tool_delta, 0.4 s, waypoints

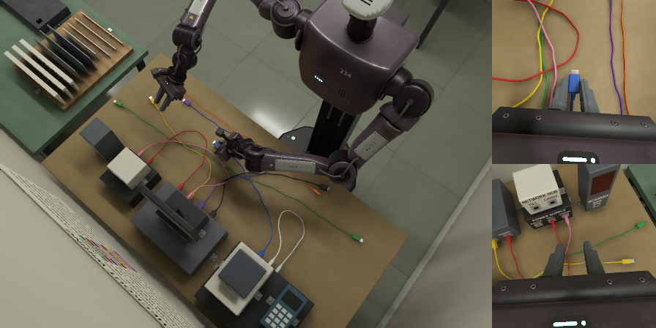R -330 1253 713, -53 76 -38, -57 0 82, 29. L -127 1427 626, -50 77 40, 63 0 78, 17. Base. Camera 1475, -1 93 36, 100 1 0

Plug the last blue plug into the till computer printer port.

R501500500 L501456436530501465483 B500500500
